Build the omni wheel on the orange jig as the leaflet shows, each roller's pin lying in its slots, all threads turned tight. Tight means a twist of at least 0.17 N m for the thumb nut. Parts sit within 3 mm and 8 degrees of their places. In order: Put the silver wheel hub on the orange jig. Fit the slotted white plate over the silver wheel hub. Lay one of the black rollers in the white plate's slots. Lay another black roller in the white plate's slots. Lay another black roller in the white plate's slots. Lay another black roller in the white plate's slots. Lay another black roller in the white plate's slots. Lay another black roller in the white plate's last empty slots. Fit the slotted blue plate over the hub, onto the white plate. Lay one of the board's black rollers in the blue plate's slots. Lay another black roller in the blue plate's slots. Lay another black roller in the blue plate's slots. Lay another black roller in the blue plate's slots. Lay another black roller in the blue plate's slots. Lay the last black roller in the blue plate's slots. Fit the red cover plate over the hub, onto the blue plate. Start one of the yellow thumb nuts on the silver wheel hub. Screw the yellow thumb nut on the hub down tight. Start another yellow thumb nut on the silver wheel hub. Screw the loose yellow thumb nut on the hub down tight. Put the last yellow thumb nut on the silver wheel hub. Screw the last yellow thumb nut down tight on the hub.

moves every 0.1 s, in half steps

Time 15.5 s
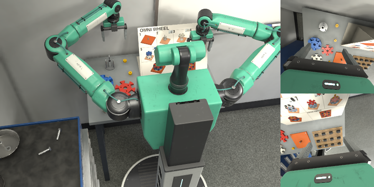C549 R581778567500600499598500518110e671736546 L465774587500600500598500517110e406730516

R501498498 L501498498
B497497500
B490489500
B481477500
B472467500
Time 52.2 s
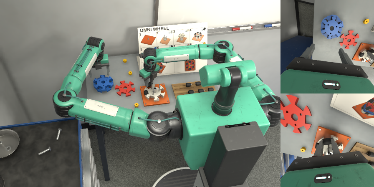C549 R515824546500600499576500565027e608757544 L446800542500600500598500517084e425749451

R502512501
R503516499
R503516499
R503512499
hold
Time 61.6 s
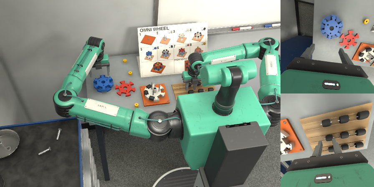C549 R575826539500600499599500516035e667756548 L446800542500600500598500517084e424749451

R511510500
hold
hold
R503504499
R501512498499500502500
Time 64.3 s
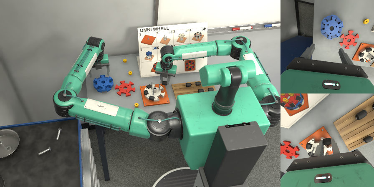C549 R537821547501600498597499477027e628755549 L446800542500600500598500517084e425749451

R443516508502518501500
R473514504501510503500
R493504502501504503500
hold
R503498497
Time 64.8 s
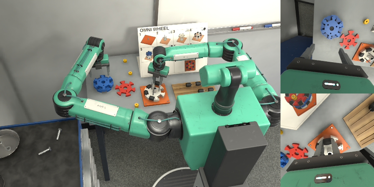C549 R527824549500600499594500466027e620757548 L446800542500600500598500517084e425749451

hold
R501502498
R501506498
R503512499
R503516499
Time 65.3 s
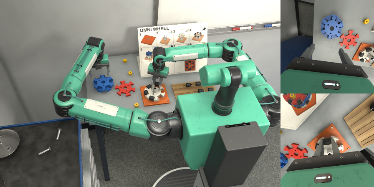C549 R527825548500600499594500466027e620758548 L446800542500600500598500517084e425749451

R503516497
R503514497
hold
hold
R501498498
hold
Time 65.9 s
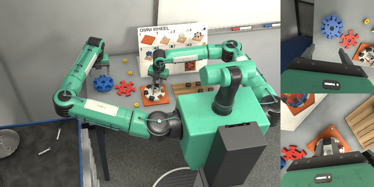C549 R527828548500600499594500466027e620759548 L446800542500600500598500517084e425749451

R501498498502500501510
R503498499502500501508
R503494499
R507480498500498500500
R515466500500494500500
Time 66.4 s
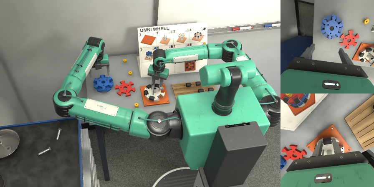C549 R527827548500600500594500467035e620758548 L446800542500600500598500517084e425749451

R544466502500486500500
R577474507500476500500
R595486509498472499500
R600494509498470499500
R600502509500470500500
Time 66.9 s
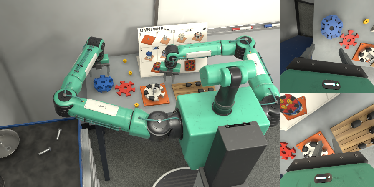C549 R543822550500600499599500484035e639755551 L446800542500600500598500517084e425749451

R600504509500470500500
R600508509499470497500
R596512508499472497500
R579522507500476500500
R554526504500482500500e546510492
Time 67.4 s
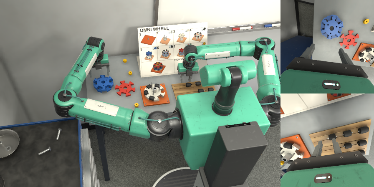C549 R570825553500600500599500513035e663756549 L446800542500600500598500517084e424749451

R530518501500490500500e521502495
R509504499500496500500e504502500
Re497502501 Le502500507
hold
hold
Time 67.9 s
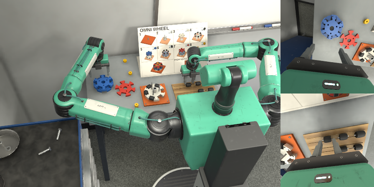C549 R573828554500600499598500518035e666757549 L446801542500600500598500517084e424749451

R503496499
hold
R503502499
R503508499
R503514499
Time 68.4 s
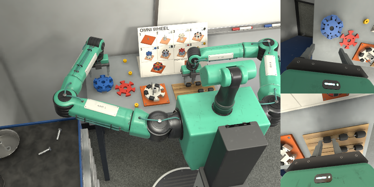C549 R573829554500600499598500518035e666757549 L446800542500600500598500517084e424749451

R503516499
R501514498
R501506498500500500500
hold
hold
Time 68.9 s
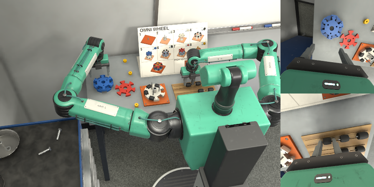C549 R573831554500600499598500518035e665759549 L446800542500600500598500517084e424749451

R503498499500500500478
hold
hold
hold
R499488497500498500500
R492470493500496500500
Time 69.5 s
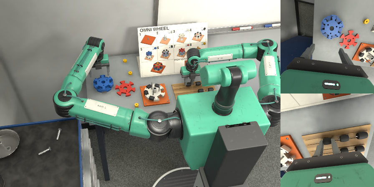C549 R573830554500600499598500518027e665758549 L446800542500600500598500517084e424749451

R473460481500488500500
R446462464500478500500
R425472449500472500500
R416480446500472500500
R414484445500472500500
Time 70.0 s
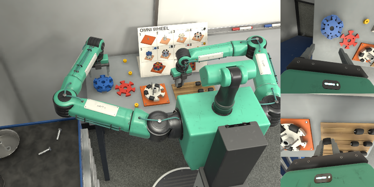C549 R558823544501600499593500536027e650755551 L446800542500600500598500517084e424749451

R416488446499470502500
R417490444501470503500
R416494446501472503500
R423502450500474500500
R438514461500478500500
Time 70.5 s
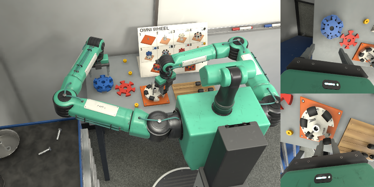C549 R534821529501600499579500561027e627755549 L446800542500600500598500517084e425749451

R462516476499484502500
R487508490
hold
R503498499502500501500
hold
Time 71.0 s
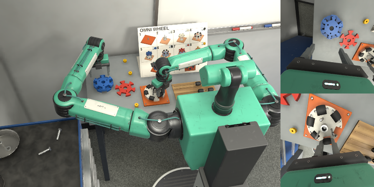C549 R531824527500600499576501565027e622757548 L446800542500600500598500517084e425749451

hold
R503502499
R505508498
R505514498
R503518499
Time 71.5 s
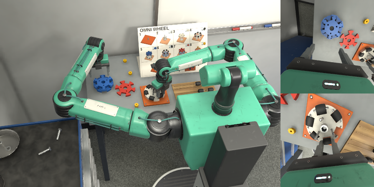C549 R531826527500600499576500565027e621758548 L446800542500600500598500517084e424749451

R503518499
R503514499
hold
hold
hold
R501498498500500500510
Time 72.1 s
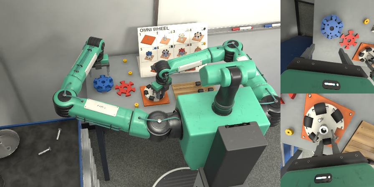C549 R531828527500600499576500565027e621760548 L446800542500600500598500517084e425749451

R501498498500500500508
hold
hold
R505488498
R510472497500502500500
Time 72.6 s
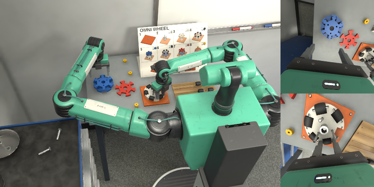C549 R531828527500600499576500565035e621759548 L446800542500600500598500517084e425749451

R529464496500510500500e522472504
R562470496500520500500e552476510
R589480497500528500500
R601490495500530500500
R602496493500530500500
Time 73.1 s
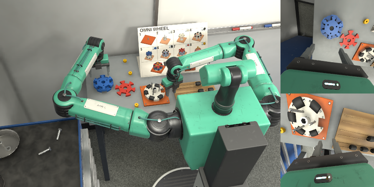C549 R547822527500600500587500550035e637754550 L446800542500600500598500517084e425749451

R602500493500530500500
R602504493498530499500
R602508493498530499500
R588516494498528499500
R569524495501524498500e560508489
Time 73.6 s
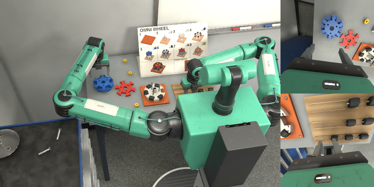C549 R571823526500600499596501527035e663755549 L446800542500600500598500517084e424749451

R545522496501516498500e535504492
hold
R504502500
hold
hold
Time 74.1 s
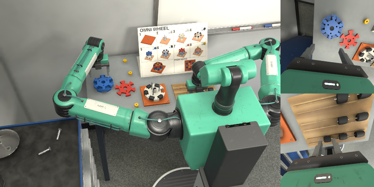C549 R578827525500600499598500518035e667756548 L446800542500600500598500517084e424749451

hold
R503506497
R503514497
R503520499
R503520499
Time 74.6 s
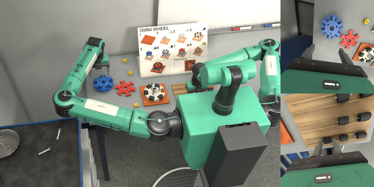C549 R578830525501600499598500518035e667757548 L446800542500600500598500517084e424749451

R503514499
R501504498
hold
hold
R503498499500502500478
hold
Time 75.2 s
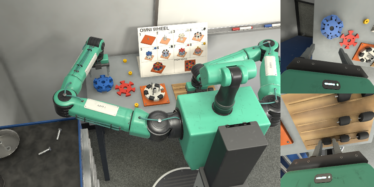C549 R578831525501600499598500517028e667758548 L446800542500600500598500517084e424749451

hold
hold
R501496498
R494478500501512503500
R483462504501526503500
R465462512500544500500
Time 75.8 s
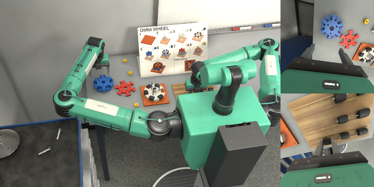C549 R577828526499600500600501508027e666757548 L446800542500600500598500517084e424749451

R446470517498558499500
R434478519500566500500
R434484521502568501500
R434486521502568501500e438492506
R434488521499568502500
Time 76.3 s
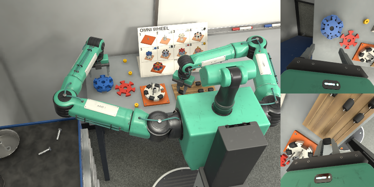C549 R560822531501600499588499452027e651755551 L446800542500600500598500517084e424749451

R434490521499568502500
R434492521502568501500
R434496521502566501500
R432498520502566501500
R441508518502562501500
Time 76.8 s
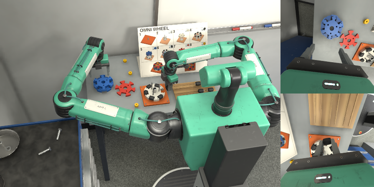C549 R540821537501600499538499407027e634755550 L446800542500600500598500517084e425750451

R454516512502554501500
R476512506501534503500
R493504502
hold
hold
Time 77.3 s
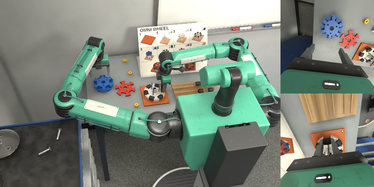C549 R535824539500600499518499402027e628757549 L446800542500600500598500517084e425750451

R501502498
R501508498
R501514498
R503518499
R503516499
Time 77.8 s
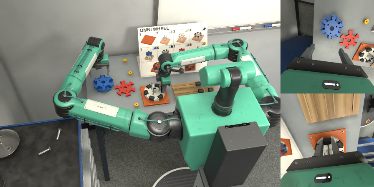C549 R535827539500600499518499402027e627758549 L446800542500600500598500517084e425750451

R503512499
R501506498
hold
hold
R503498499500500500510 L502510512
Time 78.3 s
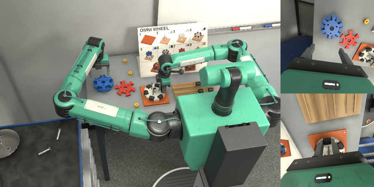C549 R535829539500600499518499402027e627759549 L446800542500600500598500517084e425750451

R503494499500500500508 L503526525
R507480498500494500500 L505550536
R515462500500486500500 L505568541
R540452501500468500500 L507578543502502501500
R566448502500450500500 L505578541
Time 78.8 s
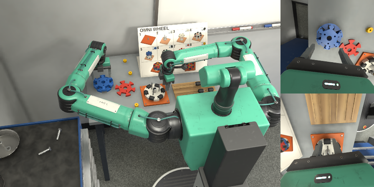C549 R538822539500600499530499405035e631756550 L446815551500600500599500517084e427753461

R583452502500440500500 L505568530502502501500e513516537
R589456503500438500500 L505552519
R591460504500438500500 L503526510
R591460504500438500500
R594462502499438497500
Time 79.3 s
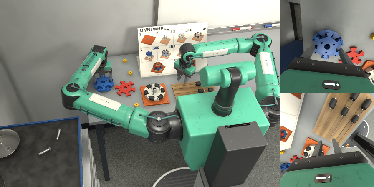C549 R561811541499600500576501435035e654750550 L447827557500600500599500516084e429756466

R594464502499438497500 L501498496
R593466504501438498500
R593468504501438498500
R595468505500438500500e587490470
R593474504498440499500
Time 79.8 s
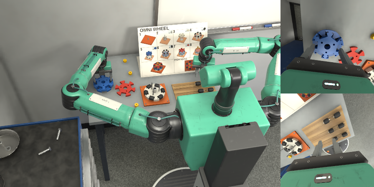C549 R587802543499600500600501492035e679748544 L447827556500600500599500516084e429756466

R580488504501446498500
R561500503501458498500
R534502501501476498500
hold
hold
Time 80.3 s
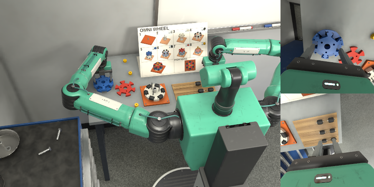C549 R598801543500600500598500518035e691749539 L447827556500600500599500516084e429756466

R501500498
L503498499
L503504499
L503512499
L501518498500498500500
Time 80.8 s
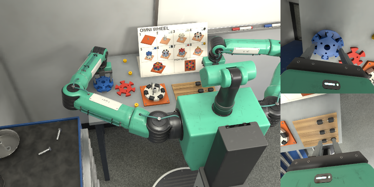C549 R598801543500600500598500517035e691749539 L447828556500600500599500516084e429756466

L500520500
L501518498
L503516499
hold
hold
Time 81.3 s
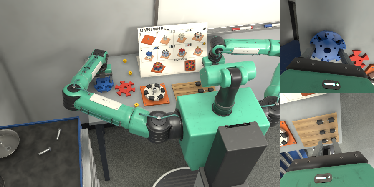C549 R598801543500600500598500517035e691749539 L447833557500600500599500517084e429758467

L501496498
hold
hold
hold
L503498499500500500474
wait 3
